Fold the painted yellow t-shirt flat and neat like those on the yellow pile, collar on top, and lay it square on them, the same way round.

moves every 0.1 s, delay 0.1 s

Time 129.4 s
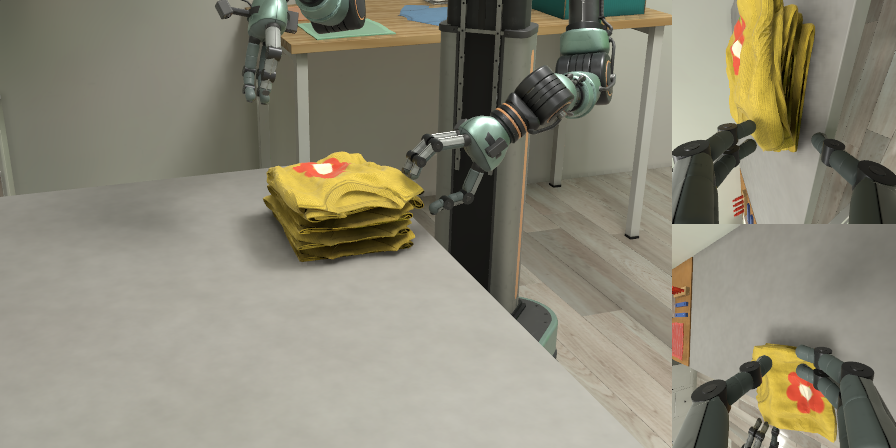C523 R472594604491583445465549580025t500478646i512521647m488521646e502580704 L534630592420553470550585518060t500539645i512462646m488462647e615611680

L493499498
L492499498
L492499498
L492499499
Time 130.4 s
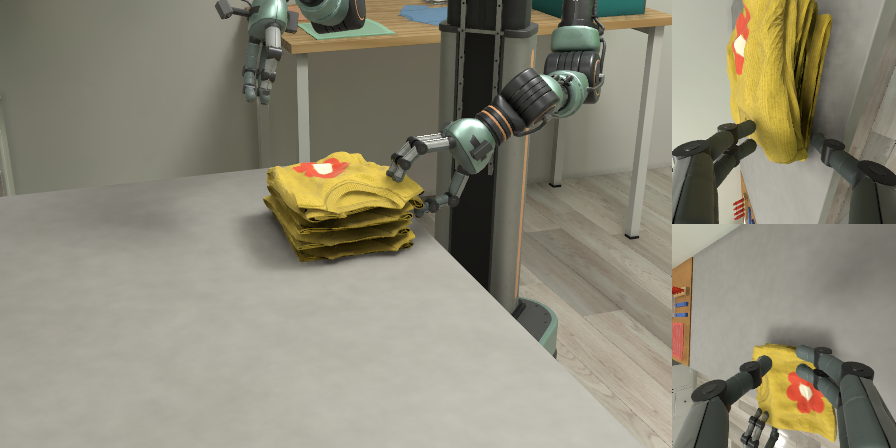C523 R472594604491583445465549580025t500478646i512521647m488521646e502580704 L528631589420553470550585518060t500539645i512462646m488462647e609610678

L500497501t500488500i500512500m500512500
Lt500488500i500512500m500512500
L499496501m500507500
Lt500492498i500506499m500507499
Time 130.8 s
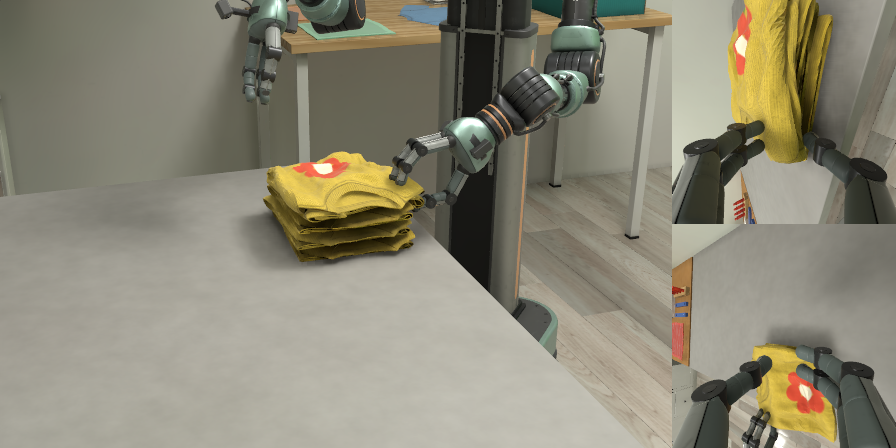C523 R472594604491583445465549580025t500478646i512521647m488521646e502580704 L528630589421553470550585518038t500528645i512472646m488473647e609609678

L499497501t500481494i500514496m500515496
L500497501t500473489i500522493m500522493
L500496501t500478491i500519494m500519494
L500497500t500490497i500511498m500510498
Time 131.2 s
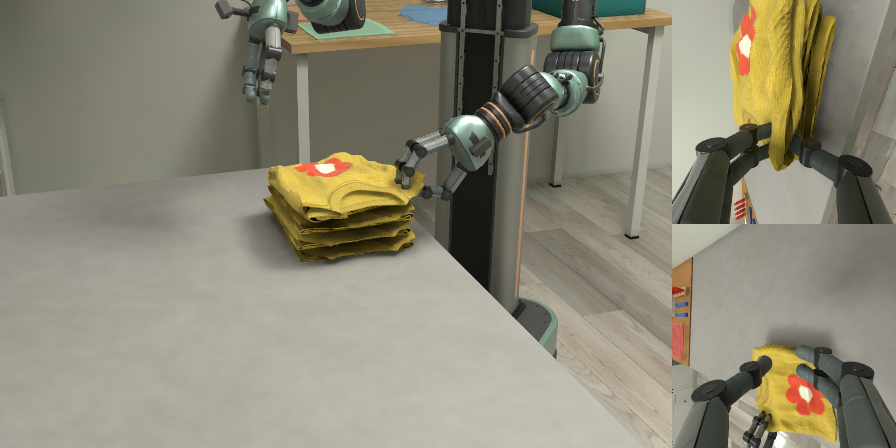C523 R472594604491583445465549580025t500478646i512521647m488521646e502580704 L528629589420553470550585518005t500509640i512487643m488488643e609609678

L500497500t500496500i500505500m500505500
L500497501t500499501i500503500m500502500
Lt500500501i500501500m500501500
L499498501t500501502i500500501m500500501
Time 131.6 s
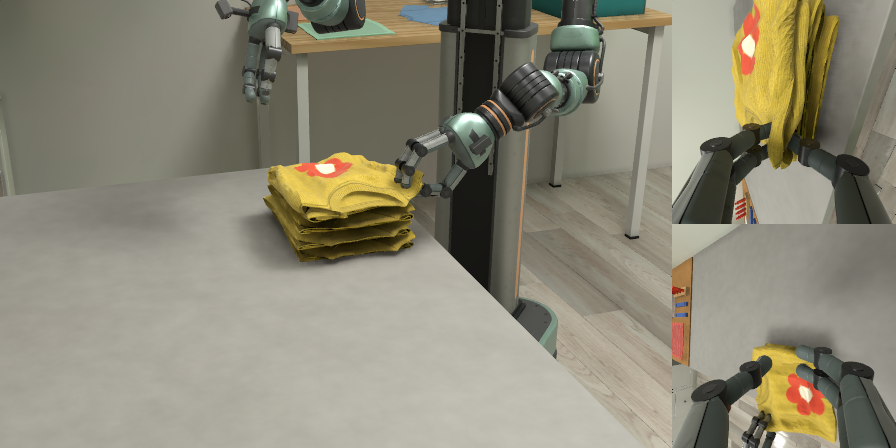C523 R472594604491583445465549580025t500478646i512521647m488521646e502580704 L528628589420553470550585518006t500511642i512487645m488488644e609609678

Lt500502502m500499501
Lt500502502i500500501
hold
Lt500499500i500501500m500501500
Lt500490496i500508497m500508498
Lt500481491i500515494m500515494
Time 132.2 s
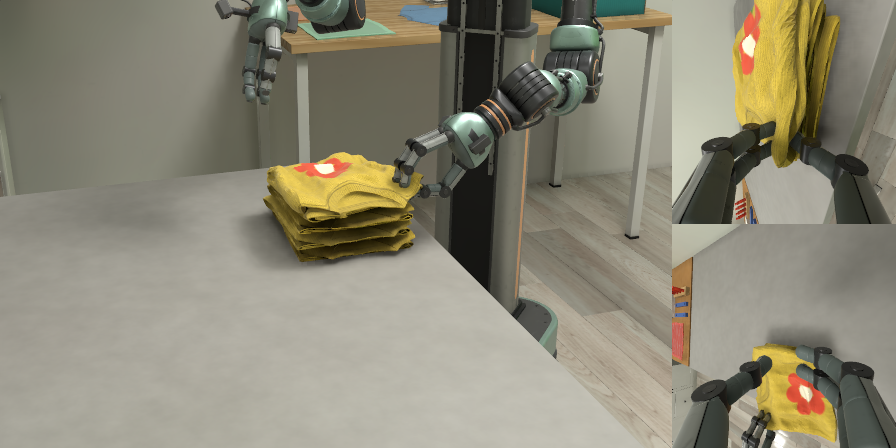C523 R472594604491583445465549580025t500478646i512521647m488521646e502580704 L527628589420553470550585518010t500514645i512486646m488486646e609609677

L499498501t500476486i500520491m500520491
Lt500477487
L499498501
L499498501
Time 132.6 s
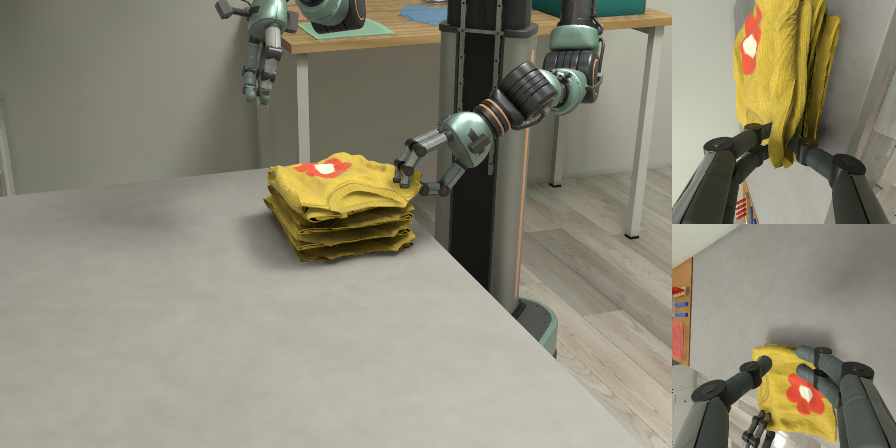C523 R472594604491583445465549580025t500478646i512521647m488521646e502580704 L527628589420553470550585518004t500510643i512488645m488490645e608609677

L499498501501501500500
L499498501
hold
L499497501
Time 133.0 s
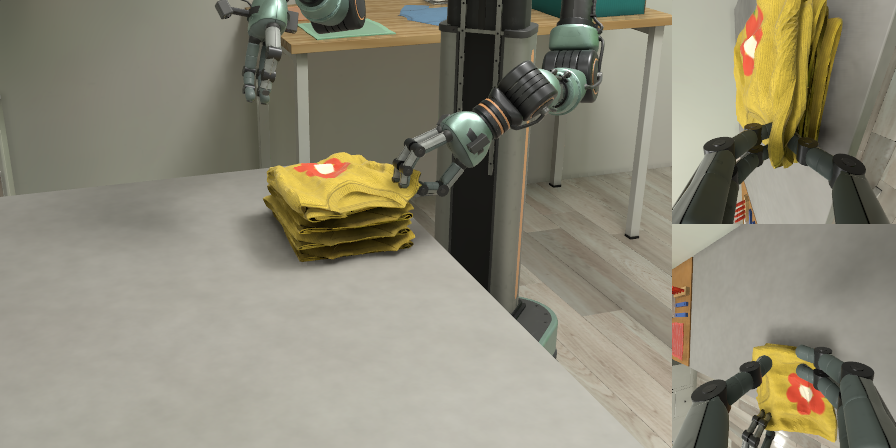C523 R472594604491583445465549580025t500478646i512521647m488521646e502580704 L527628589420553472550585519004t500510643i512488645m488490645e608609677

hold
hold
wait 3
L500499499
L499499497499501501500
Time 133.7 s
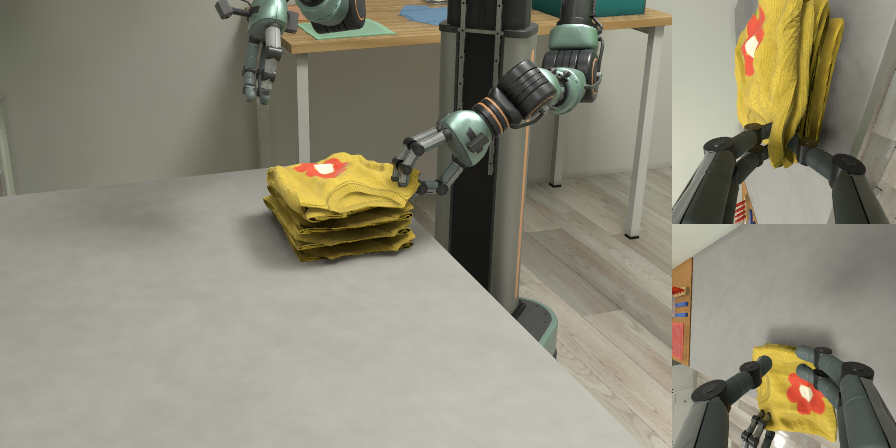C523 R472594604491583445465549580025t500478646i512521647m488521646e502580704 L526627589420553472550585519004t500510643i512488645m488490645e608608677

L499499497499502501500
L500500497
L500499497500501500500
L499499497499502501500
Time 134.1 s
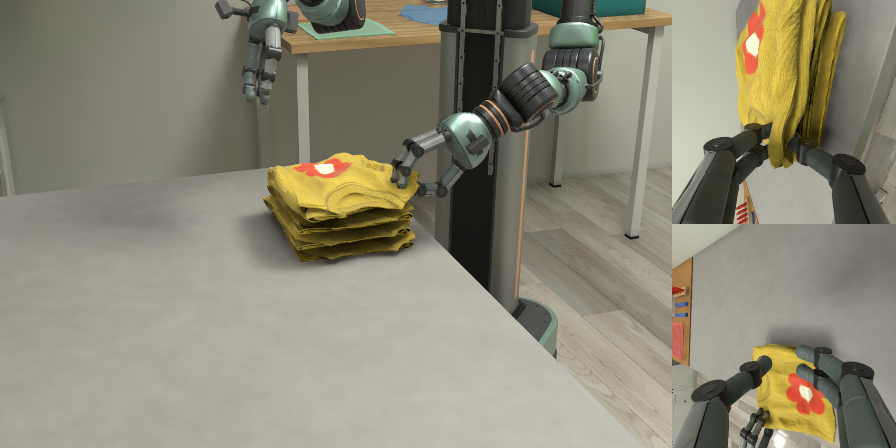C523 R472594604491583445465549580025t500478646i512521647m488521646e502580704 L526628587419552473549585517004t500510643i512488645m488490645e608607675

L499499497
L500499497
L500499497500502500500
L499499497499502501500
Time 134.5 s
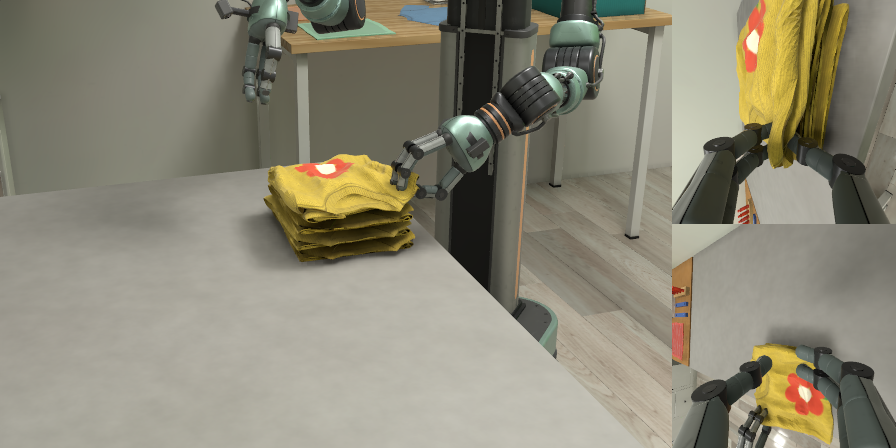C523 R472594604491583445465549580025t500478646i512521647m488521646e502580704 L526628585418551474549586516004t500510643i512488645m488490645e607606673

L499499496499502501500
L500499497
L500499497500501500500
L499499497500501501500
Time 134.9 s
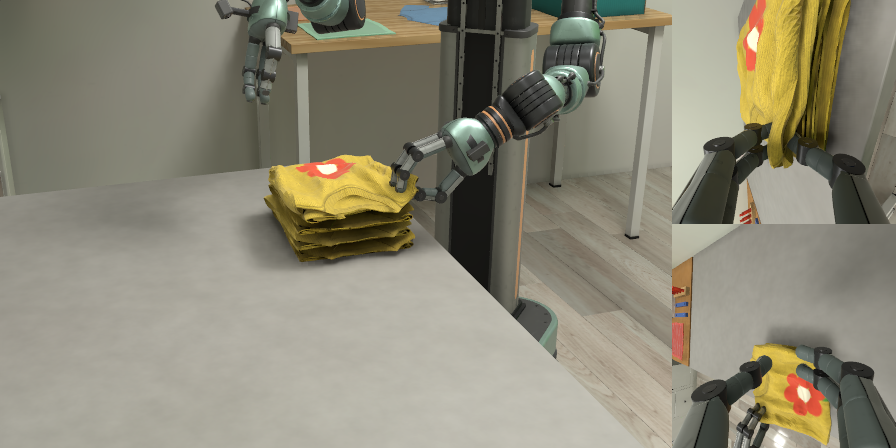C523 R472594604491583445465549580025t500478646i512521647m488521646e502580704 L525628584417550476548586514004t500510643i512488645m488490645e607604670

hold
L500499500499501500500
hold
L500498501500500500500
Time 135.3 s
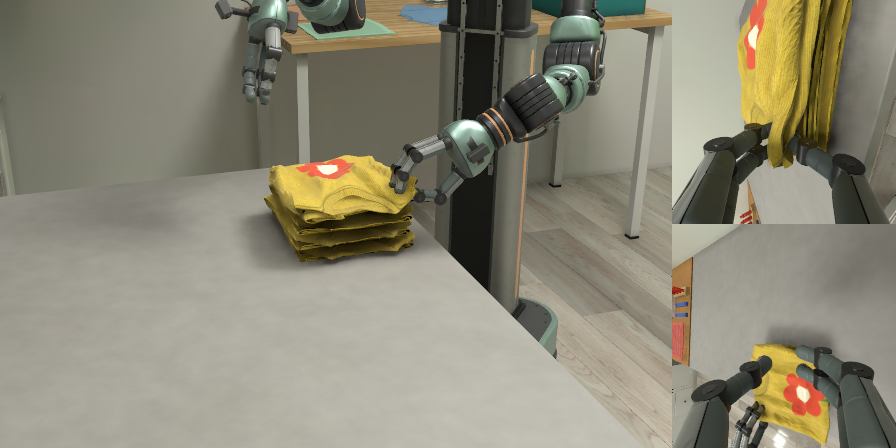C523 R472594604491583445465549580025t500478646i512521647m488521646e502580704 L525628582416550477548587513004t500510643i512488645m488490645e606603669

hold
hold
L500499502
hold
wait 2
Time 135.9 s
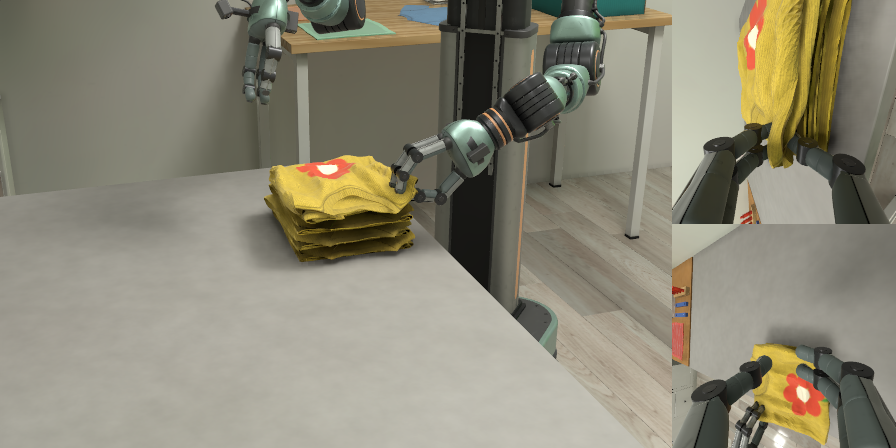C523 R472594604491583445465549580025t500478646i512521647m488521646e502580704 L525628583416550477548587513004t500510643i512488645m488490645e607603669

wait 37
L500498501t500482490i500516493m500515493
L501497501t500495497i500504498m500503498
Lt500510501i500492501m500491501
L501498502t500514502i500489501m500487501
L500497502t500515502i500488501m500487501
Lt500508501i500493501m500493501
